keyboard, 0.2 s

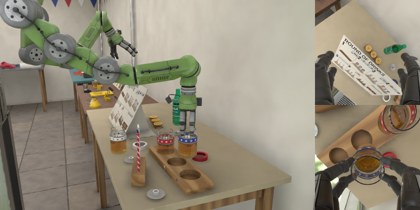R 117 377 1041, 0 100 0, 18 0 98, 48, tips 19 -31 146, 18 33 146, -18 32 146, -18 -32 146. L -198 127 1660, 44 85 30, 83 -26 -49, 126, tips 18 74 147, 18 -74 147, -18 -74 147, -18 74 147. Base. Camera 543, 0 25 97, 100 1 0

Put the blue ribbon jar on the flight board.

R> x15 B -16 -25 0.0
